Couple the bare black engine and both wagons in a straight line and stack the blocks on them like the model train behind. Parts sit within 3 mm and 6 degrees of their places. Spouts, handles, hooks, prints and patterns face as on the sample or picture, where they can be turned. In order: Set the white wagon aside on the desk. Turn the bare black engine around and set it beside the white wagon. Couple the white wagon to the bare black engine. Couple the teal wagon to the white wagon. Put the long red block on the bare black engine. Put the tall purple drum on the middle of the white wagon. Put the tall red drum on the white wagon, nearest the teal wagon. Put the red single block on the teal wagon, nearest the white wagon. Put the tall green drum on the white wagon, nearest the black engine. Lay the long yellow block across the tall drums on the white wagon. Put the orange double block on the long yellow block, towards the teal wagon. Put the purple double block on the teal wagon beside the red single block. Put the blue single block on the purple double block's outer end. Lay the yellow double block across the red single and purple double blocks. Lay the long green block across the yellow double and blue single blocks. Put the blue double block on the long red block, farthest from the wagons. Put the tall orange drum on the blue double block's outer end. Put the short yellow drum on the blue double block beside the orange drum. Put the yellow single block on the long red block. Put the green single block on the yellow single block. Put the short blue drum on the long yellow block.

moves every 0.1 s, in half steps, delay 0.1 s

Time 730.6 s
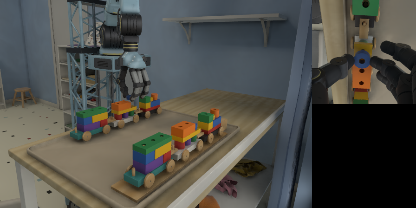C515 R478553502499600500579501438026t500471677i530536678m500520678r470536678e463386562

R500506500
R500516500
R500524500
R499524502
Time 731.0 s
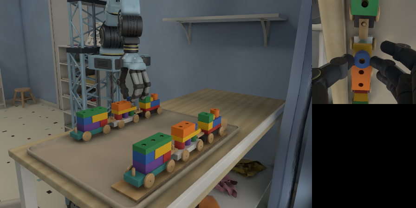C515 R478555501499600500579501438026t500471677i530536678m500520678r470536678e464388559

R499524502
R500522500
R500514500
hold
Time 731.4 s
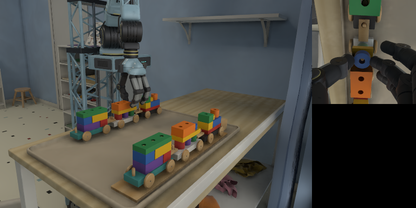C515 R478560502499600501579501438026t500471677i530536678m500520678r470536678e465390556

hold
Rt500505499m500501500
R500498500t500502500m500501500
Rt500499500
